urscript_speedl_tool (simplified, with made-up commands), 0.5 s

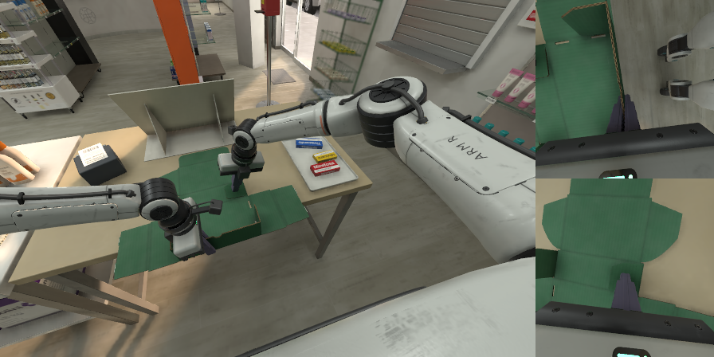R -115 536 441, -26 96 13, 92 20 34, 0. L -163 543 223, 13 99 5, 32 1 -95, 3. Base. Head -17 48. Camera 1359, 0 74 67, 100 0 0

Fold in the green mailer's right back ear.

right: speedl(in_tool([-0.001, 0.002, 0.010, 0.00, 0.00, 0.00]), a=5)
right: rq_move(255)
left: speedl(in_tool([0.001, 0.022, -0.007, -0.01, 0.00, 0.00]), a=5)
left: rq_move(133)
set_base([0.000, 0.000, 0.000])
set_head([0.00, 0.00])
